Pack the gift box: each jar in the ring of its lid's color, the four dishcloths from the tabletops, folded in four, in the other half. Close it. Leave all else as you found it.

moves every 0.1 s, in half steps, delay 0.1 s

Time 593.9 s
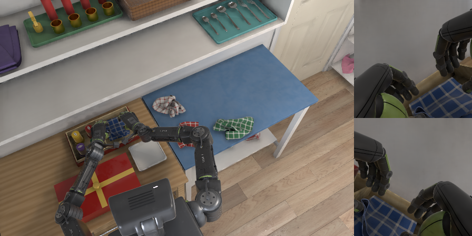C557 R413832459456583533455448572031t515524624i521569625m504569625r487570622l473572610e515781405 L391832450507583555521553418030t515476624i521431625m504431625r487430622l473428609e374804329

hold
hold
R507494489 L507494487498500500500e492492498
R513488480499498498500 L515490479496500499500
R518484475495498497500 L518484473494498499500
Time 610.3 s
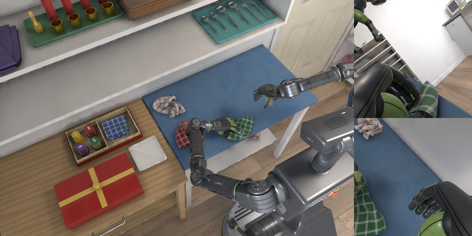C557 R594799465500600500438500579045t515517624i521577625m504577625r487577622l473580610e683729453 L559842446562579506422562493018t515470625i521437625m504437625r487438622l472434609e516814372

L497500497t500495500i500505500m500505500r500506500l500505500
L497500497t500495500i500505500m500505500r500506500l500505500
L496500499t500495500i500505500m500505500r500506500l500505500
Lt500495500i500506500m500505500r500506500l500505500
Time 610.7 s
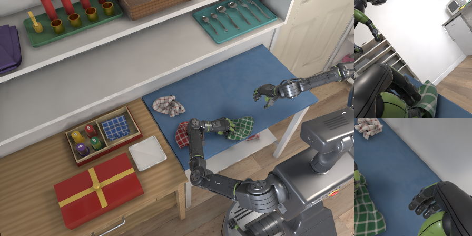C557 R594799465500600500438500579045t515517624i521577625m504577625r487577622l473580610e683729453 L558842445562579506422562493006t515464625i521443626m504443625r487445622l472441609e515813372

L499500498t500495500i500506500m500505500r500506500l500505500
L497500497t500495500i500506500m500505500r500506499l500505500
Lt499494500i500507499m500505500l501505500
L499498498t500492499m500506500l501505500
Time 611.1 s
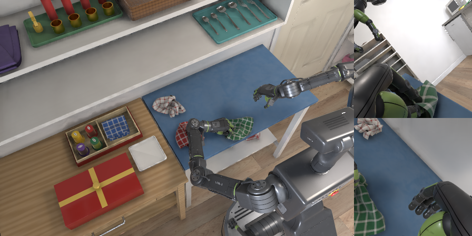C557 R594799465500600500438500579045t515517624i521577625m504577625r487577622l473580610e683729453 L557842445562579506422562493000t515461626i521447627m504448626r487452622l472447609e515813372

Lt500494498i499505498m500501499
Lt501490496i499508497m500503498
Lt502485494i498510496m501504497
Lt502483494i499511496
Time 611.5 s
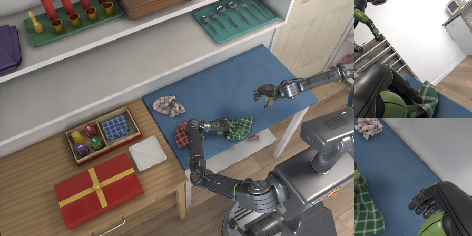C557 R594799465500600500438500579045t515517624i521577625m504577625r487577622l473580610e683729453 L557842445562579506422562493000t514461625i522448626m504450626r487453621l473451609e515813372

hold
hold
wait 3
R504498499499502506500t500505500i500495500m500495500r500495500l500497500 L500480500499498504500e488486497
R508498502495504511500 L500462502498494508500
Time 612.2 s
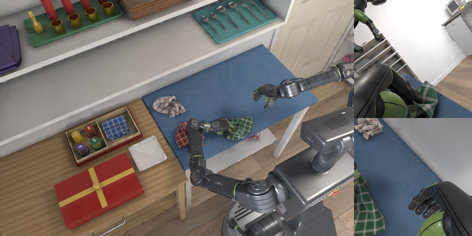C557 R594799465500600500438500579045t515517624i521577625m504577625r487577622l473580610e683729453 L557842445561579506422562493000t514460625i523449626m504450626r487453621l473451609e515813372

R512498503494506515500t500501500i501500500m501500500l500495500 L499444504497488512500
R513498505494506517500t500505499i500498500m500499500 L501436504497486514500
R513498505492506519500t500499500i500501500 L501430506499486514500
R513498505491506521500t500505500i500496500m500497500 L501430506499484514500
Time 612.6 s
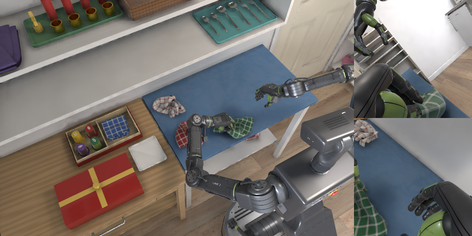C557 R596799466488599496442497581037t515522624i521573625m504574625r487572622l472575610e689733453 L557830447553584509417554485000t514460625i523449626m504450626r487453621l473451609e510809369

R512500503491508521500t501509498i500494499m500497499 L500432508497478512500
R510498502491508522500t501514497i500492499m500496499 L500432510496470509500e470464487
R508498502491508522500t500497500i500501500m500501500 L499432512494468509500
R508500502491508522500m500502501 L501434513494468509500
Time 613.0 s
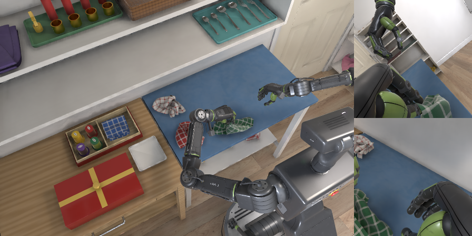C557 R597799467472596490447494585022t516532622i521567624m504570624r487572622l472574610e698740452 L556816450543589515417546468000t514460625i523449626m504450626r487453621l473451609e504802367

R508500502490508524500t499490502m500502501 L501432513494468509500
R505500503490508524500 L501434513493468511500
R506500501491508522500 L501434515493468511500
R506500501491508522500 L501434515494468509500
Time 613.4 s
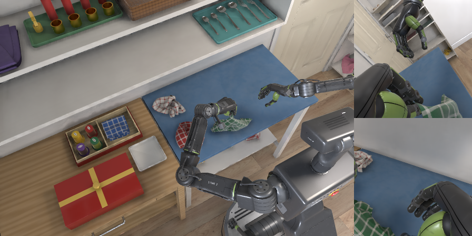C557 R598799467457589486453491588035t515522624i521571625m504572625r487572622l472574610e706747450 L556804453534592519423539450000t514460625i523449626m504450626r487453621l473451609e500793366

R504500501491510522500 L501432515494468509500
R502500500491510522500 L501432513493468511500
R500500498491508522500 L499434512493468511500
R500500498490508524500 L498436510494468509500e500442518
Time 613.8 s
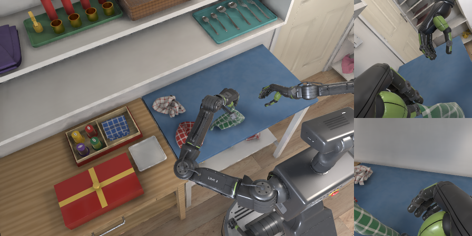C557 R598799468440579483462491592035t515522624i521571625m504572625r487572622l472574610e711753448 L555789457520596521436529429000t514460625i523449626m504450626r487453621l473451609e498782370

R500500500490508524500 L498438508493466504500e502438519
R498500500490508524500e512522493 L496440507491466502500e506444520
R497502497488508524500 L494440507491466502500
R495498497490508524500 L495438505493468503500
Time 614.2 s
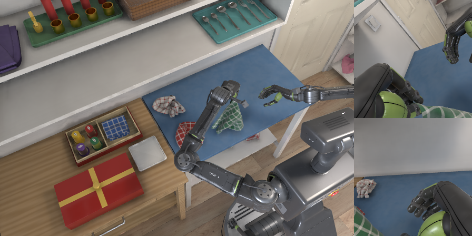C557 R597799468426565481469491595035t515522624i521571625m504572625r487572622l472574610e715759446 L554776459512597519455522413000t514460625i523449626m504450626r487453621l473451609e498770374

R495502497491508522500 L493444504493468503500
R495500497491508522500 L493442504493468503500
R493500496490508524500 L493440504491466502500
R493500496490510524500 L495440505491466502500
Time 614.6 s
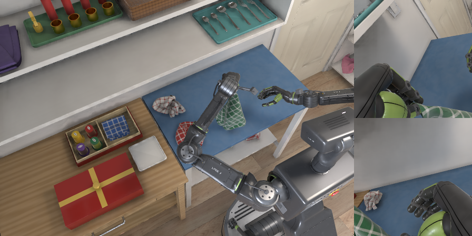C557 R596799468415550482476494597035t515522624i521571625m504572625r487572622l472574610e717765445 L553764460506599516477517404000t514460625i523449626m504450626r487453621l473451609e501759378

R491500496490510524500 L495442505493468503500
R491500496490508524500 L493442504493468504500
R491502496491508521500 L493448503493470503500
R493502496492506519500 L495456503493476503500
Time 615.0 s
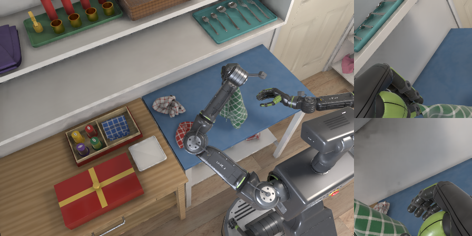C557 R594799468407533485483497598035t515522624i521571625m504572625r487572622l472574610e716772445 L551751462501599510501510401000t514460625i523449626m504450626r487453621l473451609e507747383

R495500497495504513500e499528498 L496468501496482501500
R497498497496504509500 L496474499498486501500
hold
L499494498
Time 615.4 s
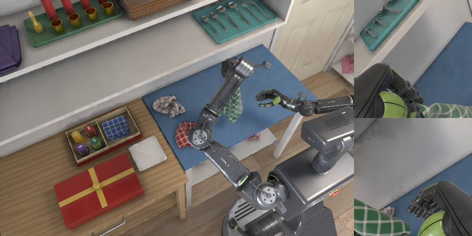C557 R593799468404524487486500599035t515522624i521571625m504572625r487572622l472574610e716778444 L550745462499600507514507401000t514460625i523449626m504450626r487453621l473451609e512740385

L499498498
hold
hold
hold
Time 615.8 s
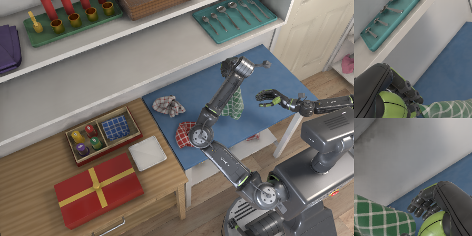C557 R592799467404524487486500599035t515522624i521571625m504572625r487572622l472574610e716778444 L550745462499600507514507401000t514460625i523449626m504450626r487453621l473451609e513739385

L499498496
hold
hold
L499498496
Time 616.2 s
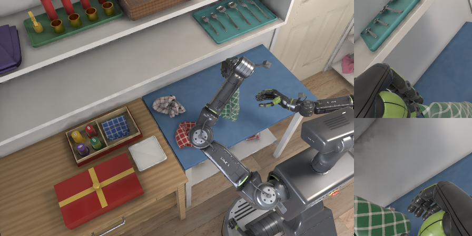C557 R593799467404524487486500599035t515522624i521571625m504572625r487572622l472574610e716778444 L550745462499600507514507401000t514460625i523449626m504450626r487453621l473451609e512739385

hold
hold
hold
hold
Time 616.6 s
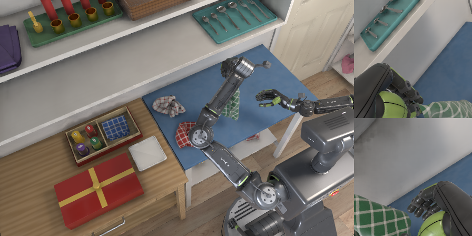C557 R593799467404524487486500599035t515522624i521571625m504572625r487572622l472574610e716778444 L550745462499600507514507401000t514460625i523449626m504450626r487453621l473451609e512739385

hold
hold
hold
hold
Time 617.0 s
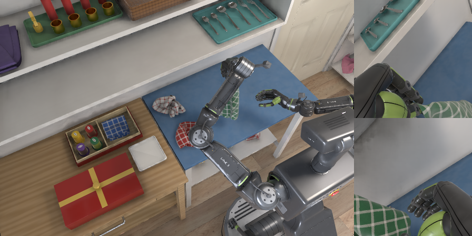C557 R593799467404524487486500599035t515522624i521571625m504572625r487572622l472574610e716778444 L550745462499600507514507401000t514460625i523449626m504450626r487453621l473451609e512739385

hold
hold
hold
hold
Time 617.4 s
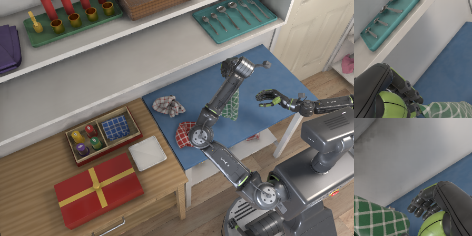C557 R593799467404524487486500599035t515522624i521571625m504572625r487572622l472574610e716778444 L550745462499600507514507401000t514460625i523449626m504450626r487453621l473451609e512739385

hold
hold
hold
hold
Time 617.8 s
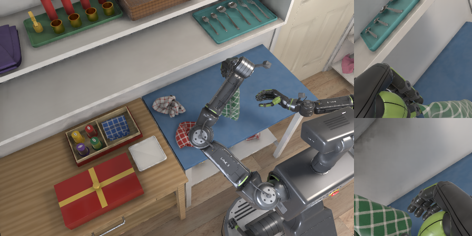C557 R593799467404524487486500599035t515522624i521571625m504572625r487572622l472574610e716778444 L550745462499600507514507401000t514460625i523449626m504450626r487453621l473451609e512739385

hold
hold
hold
hold
